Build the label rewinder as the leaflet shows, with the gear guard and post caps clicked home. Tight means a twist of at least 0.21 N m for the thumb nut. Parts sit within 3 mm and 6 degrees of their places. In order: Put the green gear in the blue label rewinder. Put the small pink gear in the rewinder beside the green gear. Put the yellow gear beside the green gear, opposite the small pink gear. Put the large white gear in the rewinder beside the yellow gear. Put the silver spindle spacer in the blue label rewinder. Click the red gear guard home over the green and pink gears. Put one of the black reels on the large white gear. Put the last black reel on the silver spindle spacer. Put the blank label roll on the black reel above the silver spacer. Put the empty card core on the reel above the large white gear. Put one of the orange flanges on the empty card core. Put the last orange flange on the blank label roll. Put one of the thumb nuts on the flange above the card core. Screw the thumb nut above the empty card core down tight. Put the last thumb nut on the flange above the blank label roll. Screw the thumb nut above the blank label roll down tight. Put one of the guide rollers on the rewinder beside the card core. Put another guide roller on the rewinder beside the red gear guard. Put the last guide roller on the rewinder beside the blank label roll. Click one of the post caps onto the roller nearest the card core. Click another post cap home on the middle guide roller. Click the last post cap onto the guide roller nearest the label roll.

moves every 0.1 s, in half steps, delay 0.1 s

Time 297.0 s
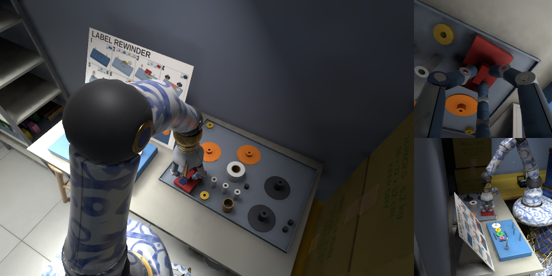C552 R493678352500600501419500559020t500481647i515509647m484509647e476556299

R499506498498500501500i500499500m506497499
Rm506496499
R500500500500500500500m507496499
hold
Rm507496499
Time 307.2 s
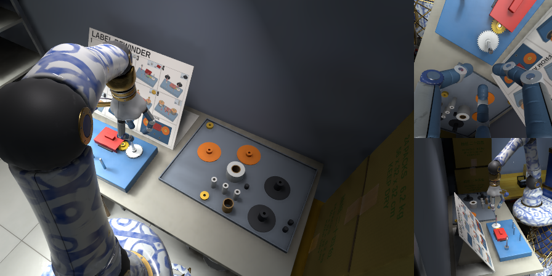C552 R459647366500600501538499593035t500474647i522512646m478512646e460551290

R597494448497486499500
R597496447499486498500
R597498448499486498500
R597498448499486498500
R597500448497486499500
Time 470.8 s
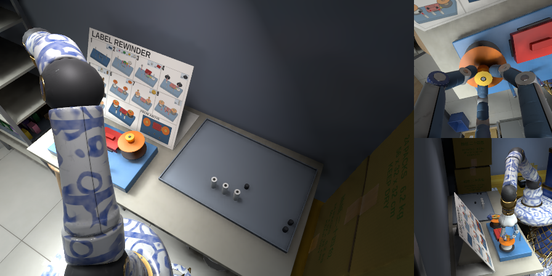C552 R400658395500600500525500403022t500482646i517509647m483509647e448574333

R500500500500550500500
R500498500501582502500
R500498500501602502500i487494494m513492494
R500498500500608500500t500511495i485493492m514491492
R500498500500608500500t500512494i483492491m515490491
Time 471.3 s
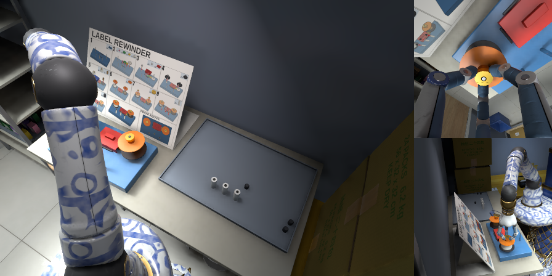C552 R400659395499600500461500408021t500482646i517509647m484509647e444573330

R499498498500608500500t500513494i482492490m516490491
R499498498500608500500e473494483
R499498498500610500500
R499496498500610500500
R498496501500608500500
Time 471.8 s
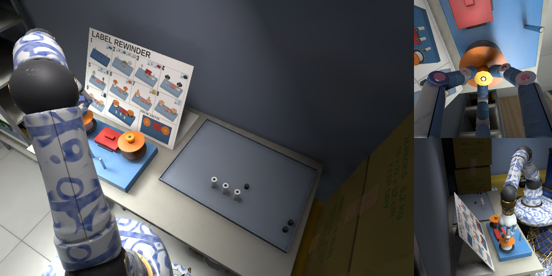C552 R400659395500600500401500483021t500482646i517509646m484508646e438572327

R498496501500608500500
R497496499501608502500
R497496499503610501500
R497496499500610500500
R498496501500608500500
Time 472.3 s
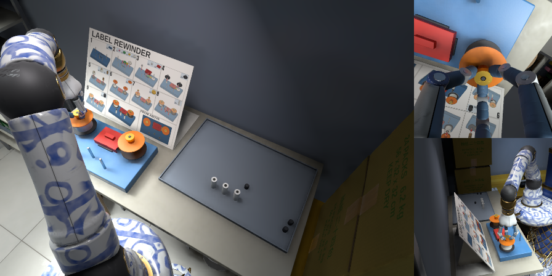C552 R400659395500600500432500574021t500482646i517509646m484508647e433571324

R498496501501608502500
R498496501501608502500
R498496501501608502500
R496496502500610500500
R496496502500610500500i484492491m517492491
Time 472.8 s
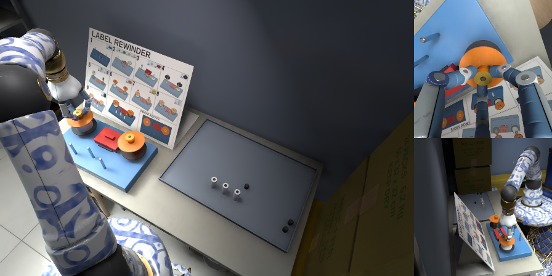C552 R400659394500600500525500597021t500482646i516509646m483508647e428572322

R498496501502610499500
R498496501503608501500
R498496501503608501500
R498494501501608502500
R498494501500608500500e472508491
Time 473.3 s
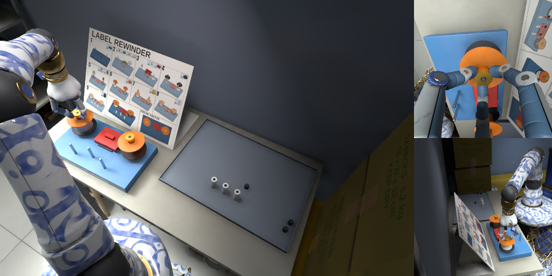C552 R400659394500600500595500531021t500482646i516510646m483509647e423572320

R498494501500610500500i484490491
R498494501502610499500
R500494500503608501500
R500496500501594502500t500506498i491495496m509494496
R500496500500566500500t500501500i499500500m499500500
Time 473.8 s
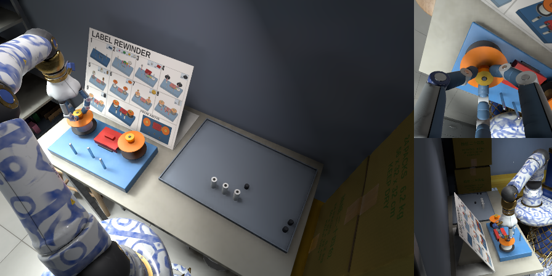C552 R400659395500600500578500437021t500483646i518509647m484510647e416574318

Rt500499500i500501500
R500496500500492500500t500499499i500501499m498501500
R502498499500454500500t500498499i500501499m498501500
R502500499500418500500t500497500i501501499m497501500
R500500500500398500500t500494500i504502499m495502499
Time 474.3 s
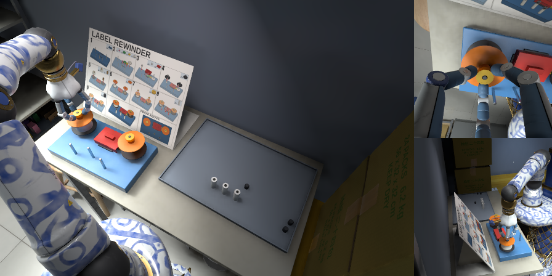C552 R400659395500600500579500439026t500481646i519511647m482511647e418574318

R500500500499392498500i504502500
R502500499499390498500t500496500i502501500m498501500
R502500499500390500500
R502500499500392500500i499500500
R500500500500392500500
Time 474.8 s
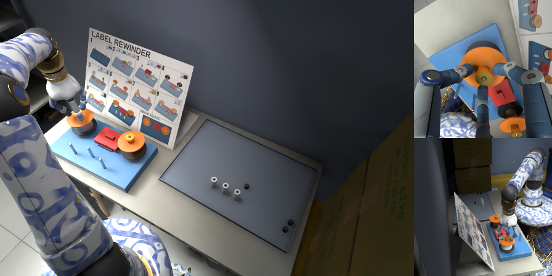C552 R400659395500600500594500533035t500475646i523513646m478513647e424572320

R500500500500392500500
R500500500500392500500
R502498499499392498500
R500498500499390498500
R501500502500390500500
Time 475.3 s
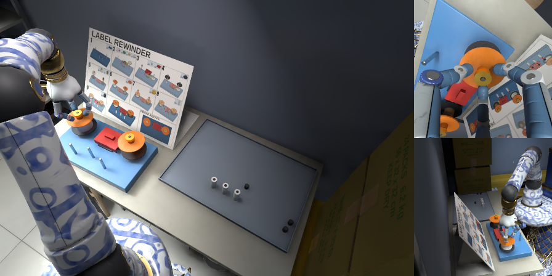C552 R400659395500600500523499597035t500475646i522513646m478513647e429571323

R501500502500392500500
R502500499499392498500
R499500498499392498500e512502508
R500500500497392499500
R500500500498390501500
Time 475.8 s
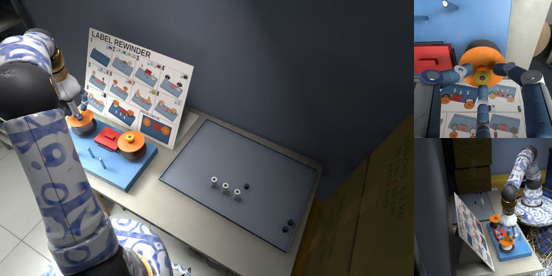C552 R400659395500600501431500572035t500475646i522513646m478513647e434571325

R502500499500392500500
R502500499500392500500
R500500500499392498500
R500500500499390498500
R500500500500392500500
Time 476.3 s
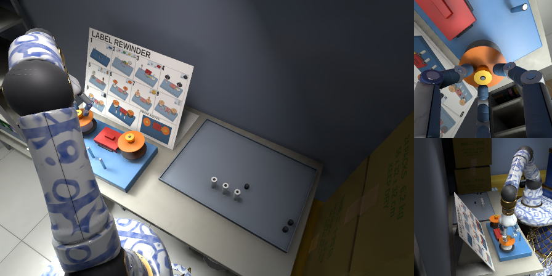C552 R400659395500600500402500481035t500475646i522513646m478513647e439572328

R500500500500392500500
R500500500500392500500
R500500500500390500500
R502500499500392500500
R502500499500392500500
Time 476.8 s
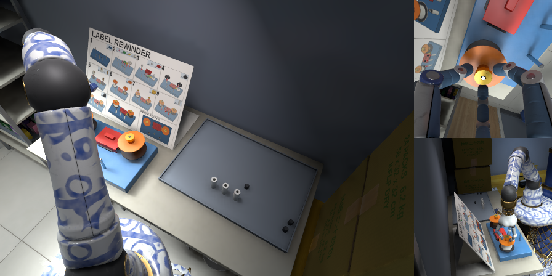C552 R399659395500600500464500407035t500475646i522513646m478513647e445573331

R500500500499406498500t500504500i496497500m505497499
R500500500499434498500m505497499
R500500500500464500500t500504500m505497500
R502500499501486502500t500504500i496498500m504498500
Rt500504500i496498500m499501500
